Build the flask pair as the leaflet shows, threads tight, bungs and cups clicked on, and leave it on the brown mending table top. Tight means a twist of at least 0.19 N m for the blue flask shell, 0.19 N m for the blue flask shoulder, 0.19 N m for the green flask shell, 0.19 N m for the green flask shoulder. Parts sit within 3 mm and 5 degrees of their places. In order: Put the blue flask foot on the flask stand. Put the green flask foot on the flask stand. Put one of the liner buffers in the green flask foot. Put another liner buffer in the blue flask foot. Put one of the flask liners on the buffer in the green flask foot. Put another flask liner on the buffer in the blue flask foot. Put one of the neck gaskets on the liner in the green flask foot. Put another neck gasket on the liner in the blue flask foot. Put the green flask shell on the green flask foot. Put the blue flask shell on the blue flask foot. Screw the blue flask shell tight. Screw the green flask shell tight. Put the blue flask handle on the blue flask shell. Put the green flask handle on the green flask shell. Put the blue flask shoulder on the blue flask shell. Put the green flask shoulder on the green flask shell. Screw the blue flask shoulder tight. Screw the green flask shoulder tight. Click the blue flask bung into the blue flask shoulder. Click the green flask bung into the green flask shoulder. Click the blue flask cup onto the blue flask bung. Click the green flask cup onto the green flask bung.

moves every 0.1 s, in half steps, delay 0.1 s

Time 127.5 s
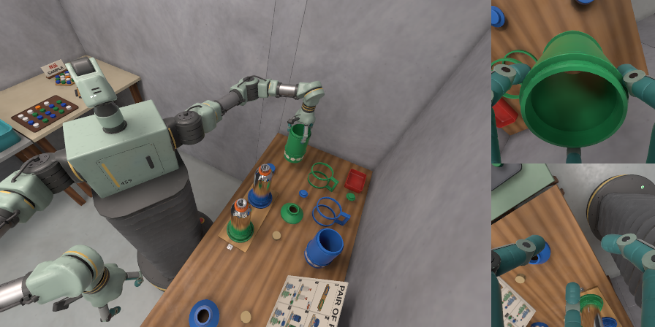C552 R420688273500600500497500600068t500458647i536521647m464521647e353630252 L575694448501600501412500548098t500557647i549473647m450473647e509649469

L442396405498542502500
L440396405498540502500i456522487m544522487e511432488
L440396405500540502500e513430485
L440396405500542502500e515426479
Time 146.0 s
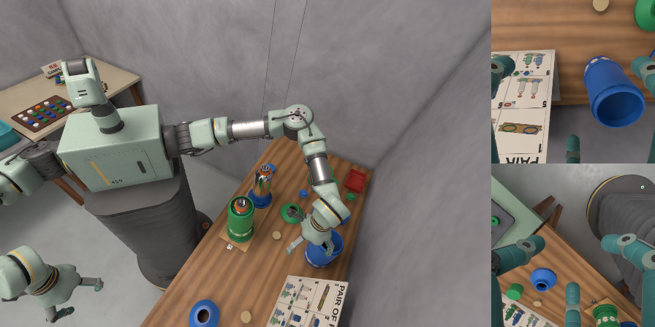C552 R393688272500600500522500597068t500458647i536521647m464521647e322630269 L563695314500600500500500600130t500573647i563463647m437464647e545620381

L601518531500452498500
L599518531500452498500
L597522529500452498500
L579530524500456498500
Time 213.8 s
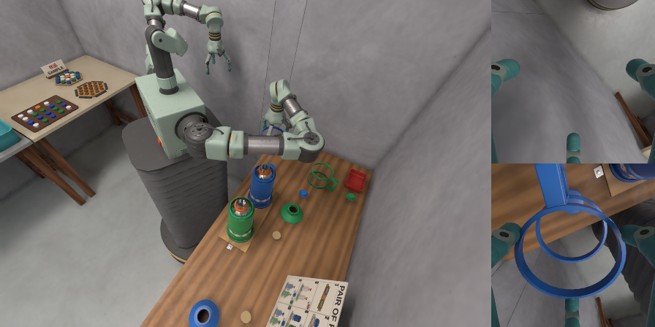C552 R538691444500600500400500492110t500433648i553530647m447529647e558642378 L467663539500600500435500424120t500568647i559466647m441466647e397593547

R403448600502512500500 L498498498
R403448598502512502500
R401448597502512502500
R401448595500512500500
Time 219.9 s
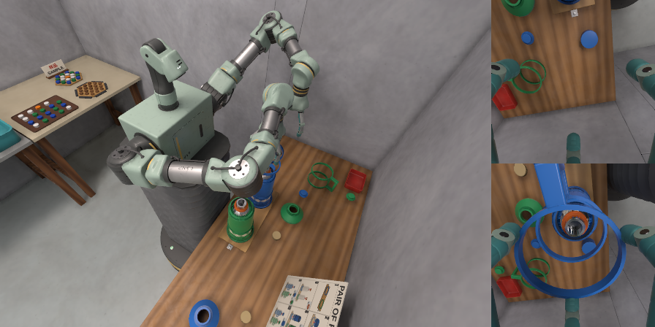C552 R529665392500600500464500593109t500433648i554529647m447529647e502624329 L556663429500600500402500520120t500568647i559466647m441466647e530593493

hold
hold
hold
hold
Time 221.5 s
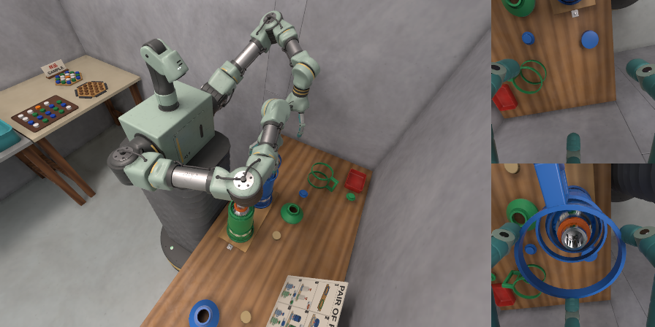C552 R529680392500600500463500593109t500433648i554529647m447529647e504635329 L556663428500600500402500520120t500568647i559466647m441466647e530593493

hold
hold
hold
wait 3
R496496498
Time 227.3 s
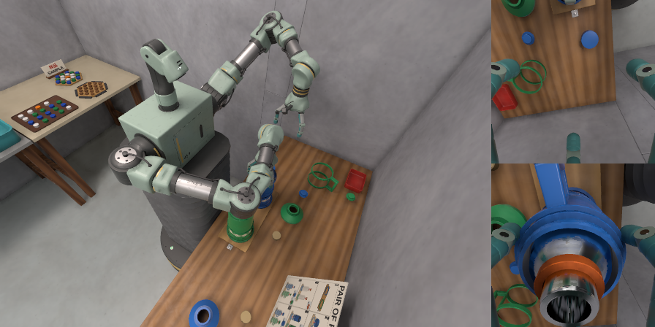C552 R529708394500600499462501592109t500433648i553530647m447529647e504656329 L556663428500600500402500520120t500568647i559466647m441466647e530593493

R496510500
R496510500
R498510500
R498510500
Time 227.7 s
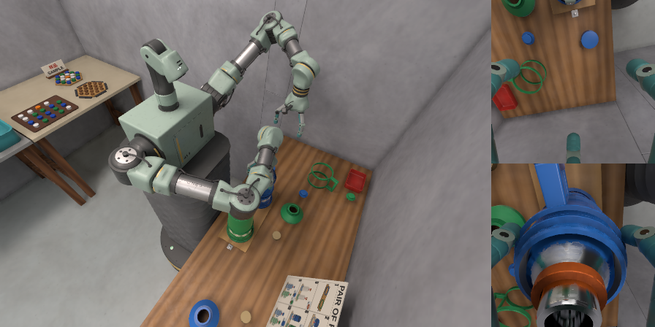C552 R529711394500600499462501592109t500433648i553530647m447529647e503657329 L556663428500600500402500520120t500568647i559466647m441466647e530593493

R498512500
R496510500
R496510500
hold
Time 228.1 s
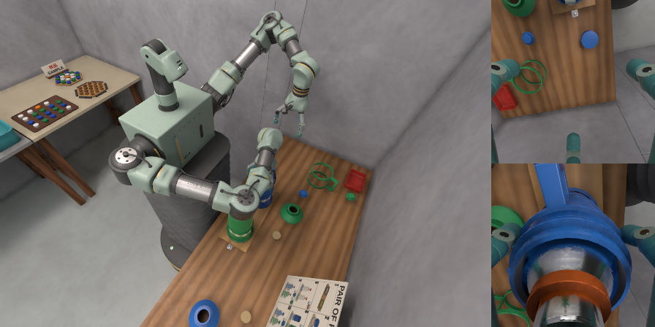C552 R529713394499600499462501592109t500433648i553530647m447529647e503659329 L556663428500600500402500520120t500568647i559466647m441466647e530593493

hold
R498500498
hold
Ri486492500m514495500
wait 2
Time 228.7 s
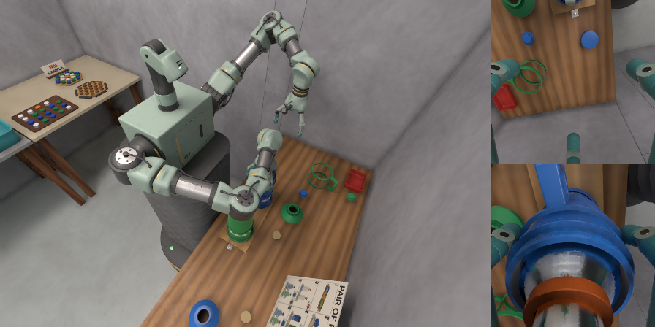C552 R529714394500600499462501592109t500433648i554529647m447529647e503660329 L556663428500600500402500520120t500568647i559466647m441466647e530593493

R496498500t500504501i493496501m507497501
R496496500t500501500i499500500m500499500
Rt500499500i501501500m498501500
Rt500497500i502502500m498501500
Rt500496500i503502500m497502500
R498492500t500493499i507505500m492505500 L494496504
R498466500t500496499i507505500m492505500 L489498529500492500500
R498432500t500499500m495504500 L481498561500484500500
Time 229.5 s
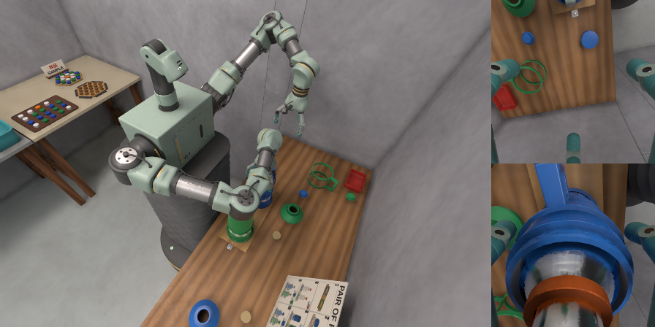C552 R529714394499600499462501592124t500426647i560534647m440533647e503659329 L556663428500600500402500520120t500568647i559466647m441466647e530593493

R496394500t500501500 L473498597500474500500
R494372496 L469496615500472500500
R493374472500504500500 L469496609500472500500
R491392438500510500500 L474498589502478500500
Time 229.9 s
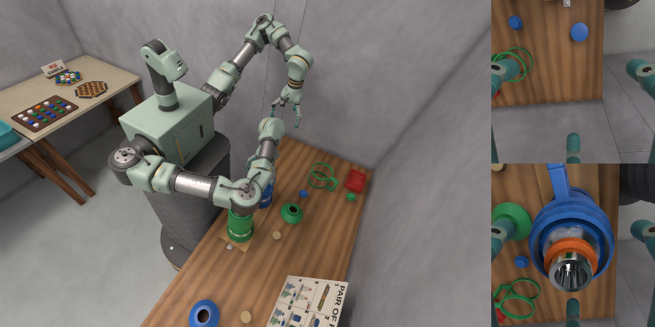C552 R529697394500600499462501592129t500427647i563536647m437536647e504650329 L552663443500600499400500507120t500568647i559466647m441466647e523600505

R491430397502514500500e472466415 L481498553502486500500
R488466367502516500500
R487490351502518500500
R485500349500518500500
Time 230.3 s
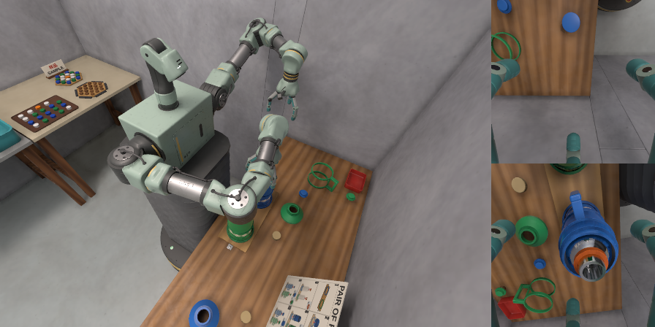C552 R528686378500600500469500595129t500427647i563536647m437536647e500641317 L550663452500600499400500499120t500568647i559466647m441466647e517607514

R485502351500518500500
R485502355498518500500
R485502353498520500500
R485502353500520500500
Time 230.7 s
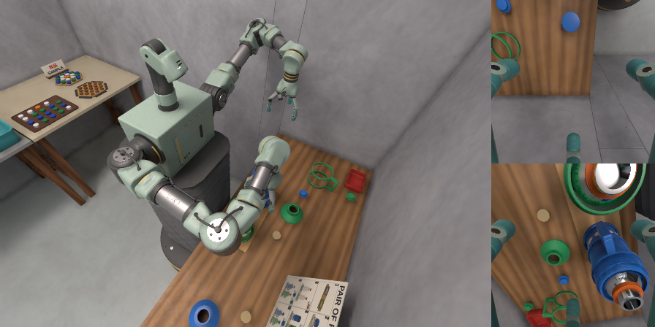C552 R526687353500600500479500598129t500427647i563536647m437536647e490642298 L550663452500600500400500499120t500568647i559466647m441466647e517607515

R485502349500518500500
R485502349500518500500
R485500349500518500500
R485500351500518500500
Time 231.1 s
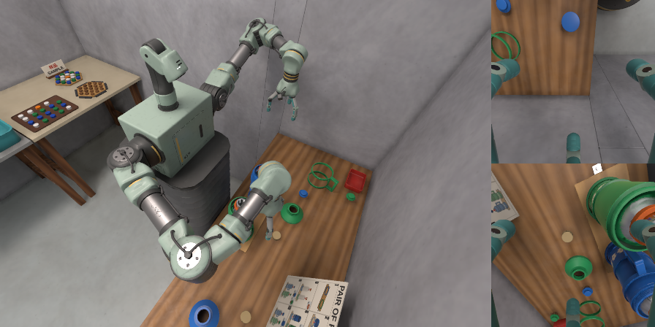C552 R524688329500600500489500599129t500427647i563536647m437536647e476641282 L550663452500600500400500499120t500568647i559466647m441466647e517607515

R485500353500518500500
R485500359498518500500
R486500377498516500500
R489500401498512500500
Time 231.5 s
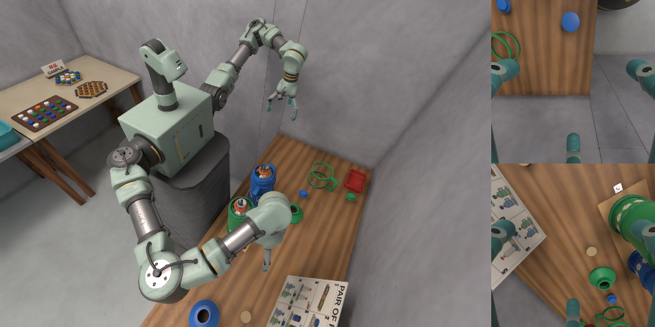C552 R522688305500600500500500600129t500427647i563536647m437536647e462640273 L550663452500600500400500499120t500568647i559466647m441466647e517607515

R493500438500508500500
R495498470
hold
hold
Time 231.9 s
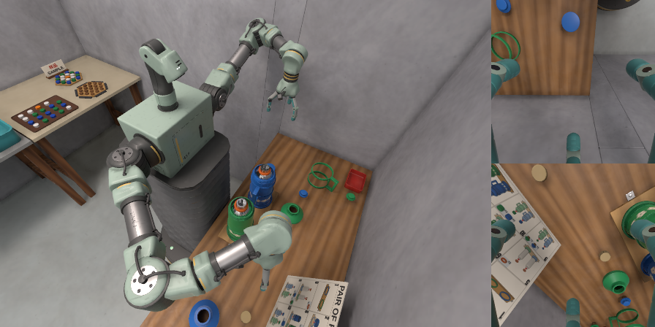C552 R521688295500600501504499600129t500427647i563536647m437536647e456640270 L550663452500600500400500499120t500568647i559466647m441466647e517607515

hold
hold
hold
R498498502 L496496498
hold
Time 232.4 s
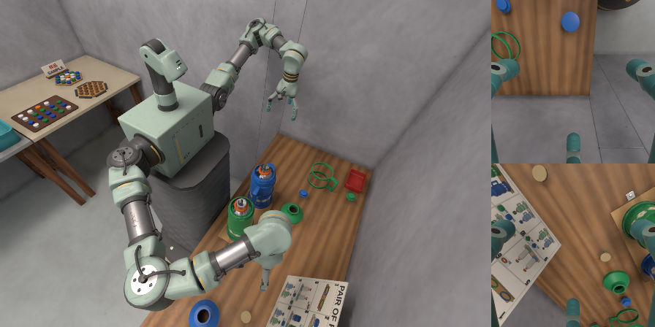C552 R521688295500600500504500600129t500427647i563536647m437536647e456640269 L550663452500600500400500499120t500568647i559466647m441466647e517607515

hold
hold
hold
B499501503
B497503513
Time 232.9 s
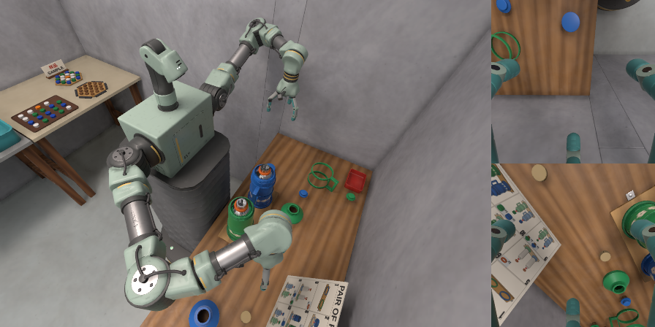C552 R522688295500600500504500600129t500427647i563536647m437536647e456640270 L550663452500600500400500499120t500568647i559466647m441466647e517607515

B495506528
B492509544
B489512557
B486515567
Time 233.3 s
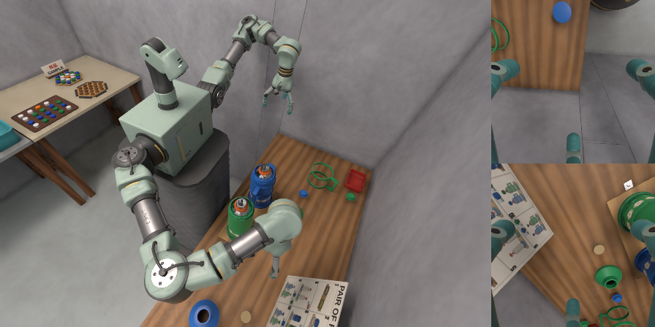C552 R530689306500600501495499600129t500427647i563536647m437536647e465640274 L544662465500600500400500490120t500568647i559466647m441466647e508607523

B485516574
B484517578
B484517579
B484516575
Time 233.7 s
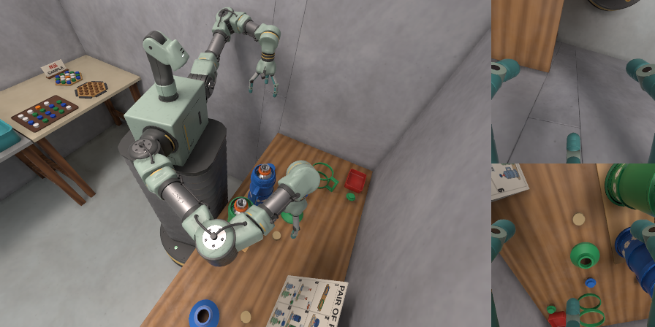C552 R546688338500600500475500597129t500427647i563536647m437536647e488640291 L527663496500600500405500470120t500568647i559466647m441466647e481607544

B486514569
B488513559
L496496494 B491510547
B494507532
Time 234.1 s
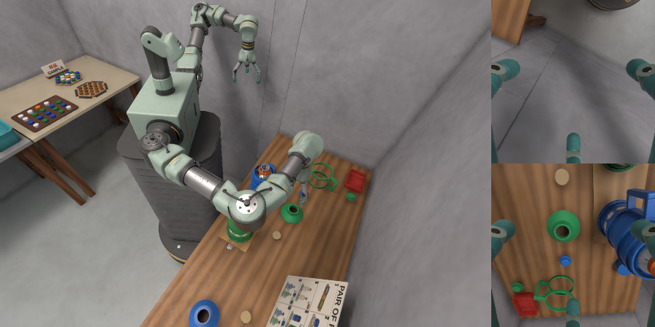C552 R553688367500600500457500590129t500427647i563536647m437536647e507640312 L506663519500600500412500453120t500568647i559466647m441466647e450607558

B497504517
B500502510
B503501516
B505501531
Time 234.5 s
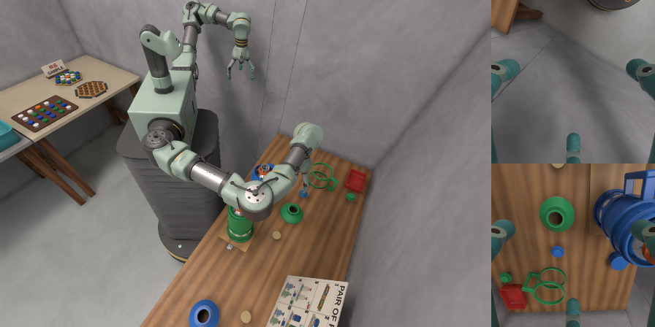C552 R556688375500600500453500588129t500427647i563536647m437536647e512640319 L500663524500600500415500448120t500568647i559466647m441466647e440607561

B507503546
B510504558
B512506568
B512506575
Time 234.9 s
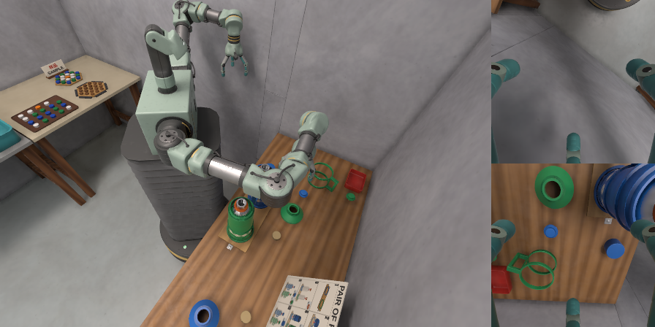C552 R564688394500600500441500581129t500427647i563536647m437536647e526640331 L489662534500600500422500437120t500568647i559466647m441466647e427607563

B512506578
B513506578
B512506575
B511505568
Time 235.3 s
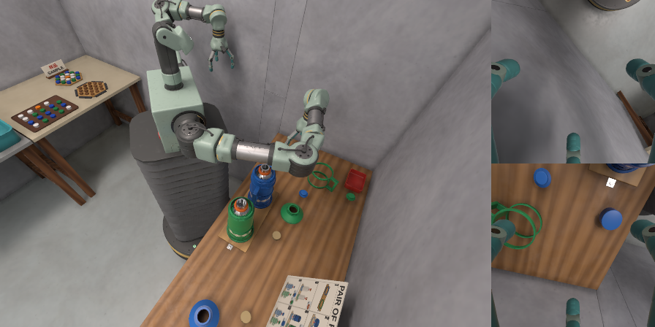C552 R572688428500600500425500566129t500427647i563536647m437536647e549640358 L468663548500600500438500422120t500568647i559466647m441466647e402607563

B509504558
R498498496 B508503545
B505502531
B503501515
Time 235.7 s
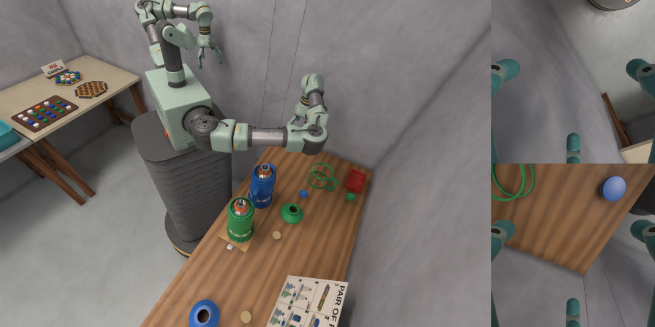C552 R573688452500600500416500554129t500427647i563536647m437536647e562640381 L452663555500600500451500413120t500568647i559466647m441466647e382607559

hold
hold
hold
hold
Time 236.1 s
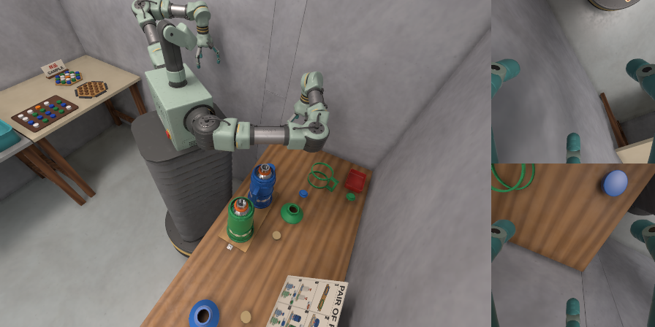C552 R573688454500600500415500553129t500427647i563536647m437536647e564640385 L450662555500600500452500412120t500568647i559466647m441466647e379607558

hold
R517514485500494500500t500497500i503502500m497502500
R535530470500488500500
R558550451500480500500
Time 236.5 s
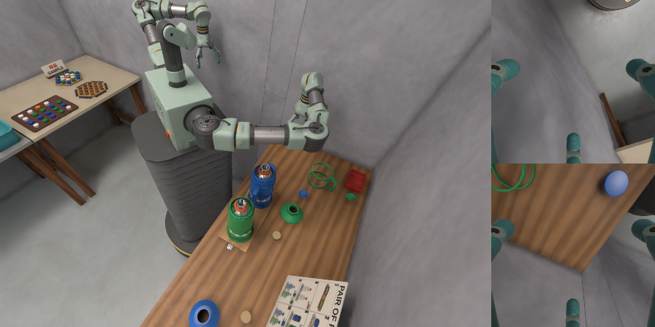C552 R574689454500600500414500552133t500425647i565537647m435537647e563640385 L450663556500600500452500412120t500568647i559466647m441466647e380607558

R573562441500474500500
R581568436500472500500
R583572434500470498500
R583574434500470498500
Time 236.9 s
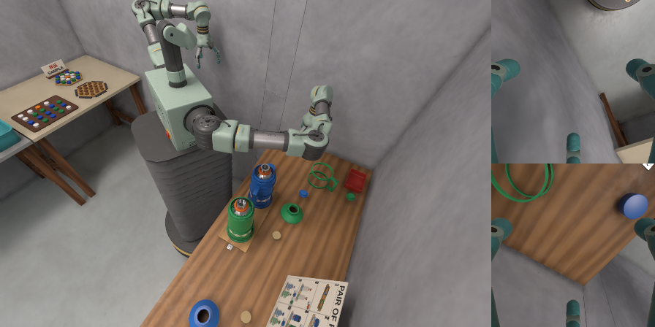C552 R586700445499600500408499539136t500424647i566538647m434538647e563644379 L450663555500600500452500412120t500568647i559466647m441466647e380607558

R583572434502470498500
R583572434502470498500
R583572436500470498500
R579574438500472498500
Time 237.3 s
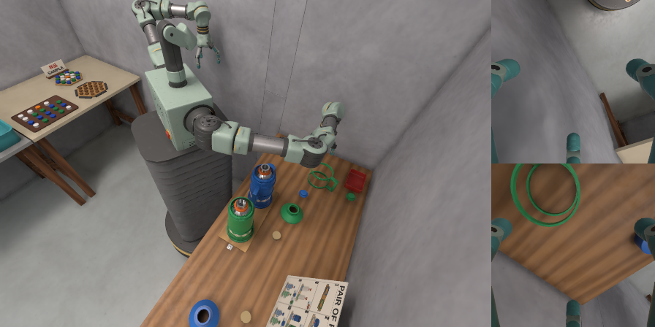C552 R600712434499600500403499523136t500424647i566538647m434538647e562649375 L450663556500600500452500412120t500568647i559466647m441466647e380607558

R571574443500472498500
R552568456500478498500
R533558472500482498500
R515536487
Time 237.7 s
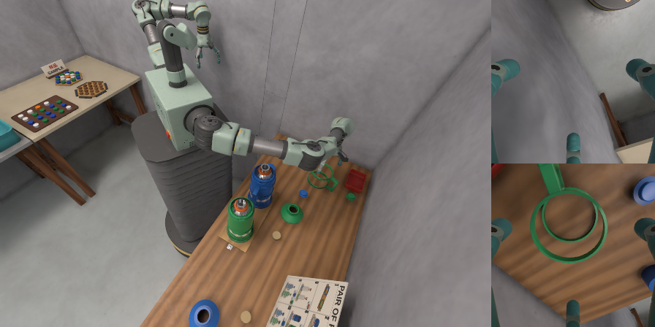C552 R611724426500600500400500508136t500424647i566538647m434538647e562654376 L451663556500600500452500412120t500568647i559466647m441466647e380607558

hold
R500502496
hold
R498498498500500500500
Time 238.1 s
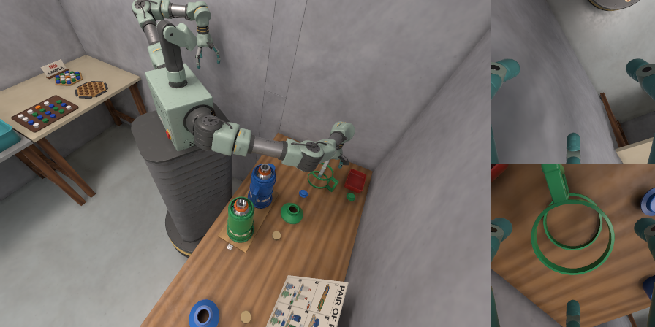C552 R613728425500600500400500505136t500424647i566538647m434538647e562657377 L450663556500600500452500412120t500568647i559466647m441466647e380607558

hold
hold
hold
hold
hold
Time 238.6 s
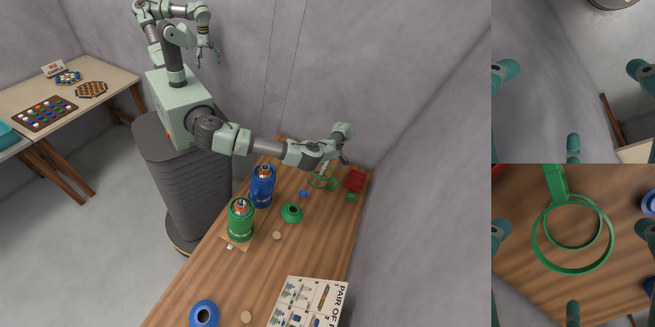C552 R613728425500600500400500505136t500424647i566538647m434538647e562657377 L450663556500600500452500412120t500568647i559466647m441466647e380607558

hold
R498496500
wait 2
R498524498
R498548498
R498568498
R498564498
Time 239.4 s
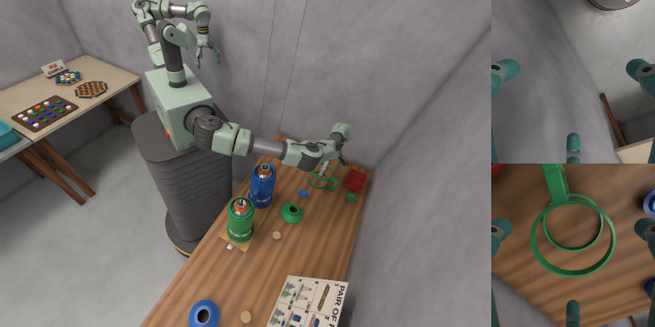C552 R613731425500600500400500505136t500424647i566538647m434538647e562659378 L450663556500600500452500412120t500568647i559466647m441466647e380607558

R498544498
hold
R498504498
hold
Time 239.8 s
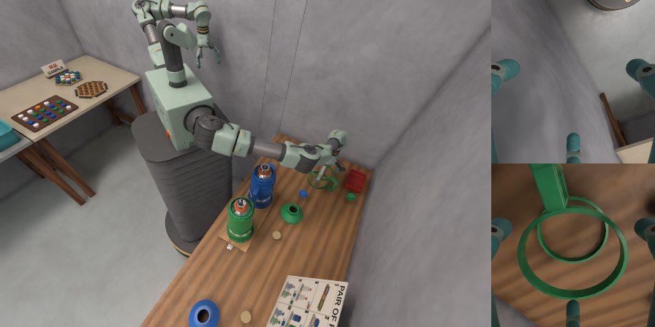C552 R613740425500600500400500505136t500424647i566538647m434538647e561663380 L451663556500600500452500412120t500568647i559466647m441466647e380607558

hold
Rt500508500i493496500m507496500
Rt500512500i490494500m510495500
Ri490495500m509495500
Rt500506499i492496499m508496499
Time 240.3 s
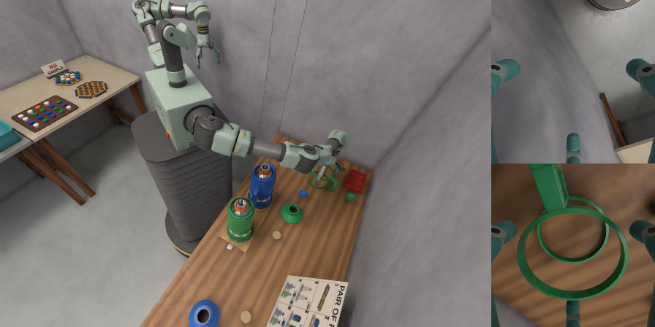C552 R613740425500600500400500505122t500431647i560534647m440534647e561664380 L450663556500600500452500412120t500568647i559466647m441466647e380607558

Rt500504500i496498500m503498500
Rt500497500i498499500m501499500
Rt500499501i493495501m507496501
Rt500505501i487492501m513492501
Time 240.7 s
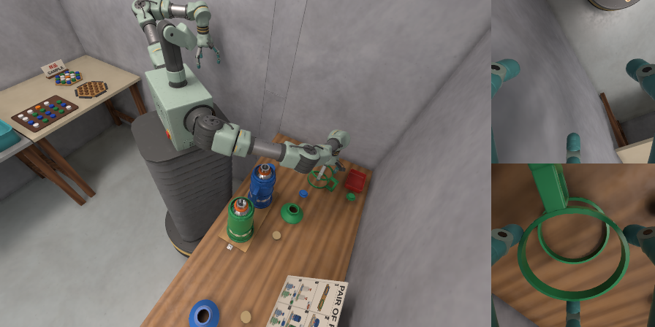C552 R613740425500600500400500505113t500435647i555532646m444532647e561664380 L450663556500600500452500412120t500568647i559466647m441466647e380607558

Rt500508502i484491501m516492501
Rt500508501
R494482498500498500500i486494500
R486454499500496500500m514494501
